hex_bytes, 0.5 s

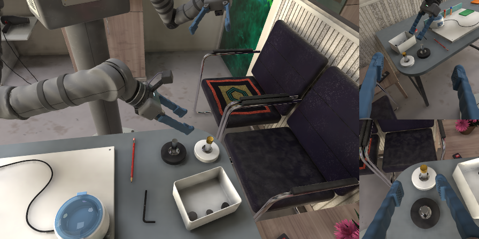R 52 483 451, 74 65 14, 23 -5 -97, 60. L 136 348 792, -27 36 -89, -85 34 39, 124. Camera 1390, 6 73 68, 100 -8 0

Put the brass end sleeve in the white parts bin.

792866A5081086D8A3844800800800800800800000
